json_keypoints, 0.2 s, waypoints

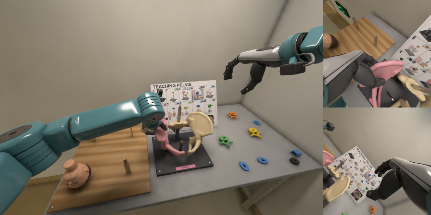R 501 -320 381, 33 -6 -94, 93 19 31, 57, tips 15 11 124, 24 83 125, 7 83 125. L 551 -72 157, 27 -62 -73, -32 -78 54, 30, tips 15 -25 125, 23 -69 126, 7 -70 126. Base. Head -10 35. Camera 190 -15 533, 81 -14 -57, -17 -98 0
{"right": {"points": [461.6, -313.0, 493.9, 465.2, -327.6, 368.7, 537.2, -313.0, 393.0], "thumb": [14.6, 10.7, 124.2], "index": [23.7, 83.3, 125.1], "middle": [6.8, 82.9, 124.7]}, "left": {"points": [518.1, 2.8, 245.2, 542.6, -91.5, 170.7, 558.7, -52.7, 143.7], "thumb": [14.8, -24.6, 124.6], "index": [23.3, -69.4, 125.8], "middle": [6.5, -69.6, 125.5]}, "base": [0.0, 0.0, 0.000], "head": [-0.175, 0.610]}

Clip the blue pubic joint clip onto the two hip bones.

{"right": {"points": [461.5, -313.4, 493.5, 464.9, -328.2, 368.2, 537.3, -313.4, 392.6], "thumb": [14.6, 10.4, 124.2], "index": [23.6, 83.5, 125.1], "middle": [6.7, 83.0, 124.7]}, "left": {"points": [517.8, 3.5, 245.2, 542.0, -91.4, 171.2, 558.6, -51.4, 143.3], "thumb": [14.9, -23.2, 124.6], "index": [23.5, -70.4, 125.8], "middle": [6.5, -70.7, 125.5]}, "head": [-0.176, 0.611]}
